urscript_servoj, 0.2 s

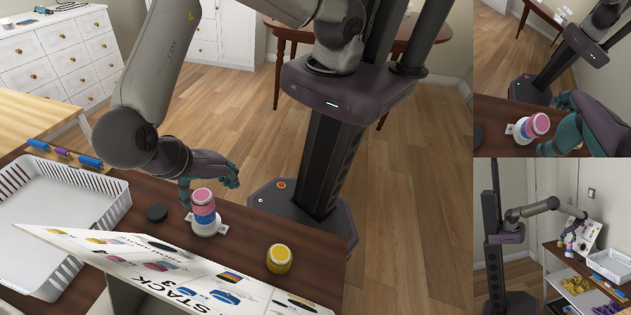R joints 22 68 52 74 144 -95 29, 504 38 127, 0 0 -100, -100 -6 0, 81, tips 15 -1 124, 21 95 125, 4 94 125, -12 95 121, -28 94 107. Torso joints 685. Base. Camera 671 338 525, -48 -57 -67, -76 65 -1
servoj([0.3876, 1.1831, 0.9043, 1.2977, 2.5171, -1.6650, 0.5008])
rq_move(41)
set_thumb([0.015, -0.001, 0.124])
set_index([0.021, 0.095, 0.125])
set_middle([0.004, 0.094, 0.125])
set_ring([-0.012, 0.095, 0.121])
set_little([-0.028, 0.094, 0.107])
set_torso([0.685])
set_base([0.000, 0.000, 0.0000])

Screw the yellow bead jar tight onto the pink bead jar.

servoj([0.2425, 1.1149, 0.8892, 1.4371, 2.3043, -1.6803, 0.3085])
rq_move(40)
set_thumb([0.014, -0.001, 0.124])
set_middle([0.004, 0.095, 0.126])
set_ring([-0.012, 0.094, 0.121])
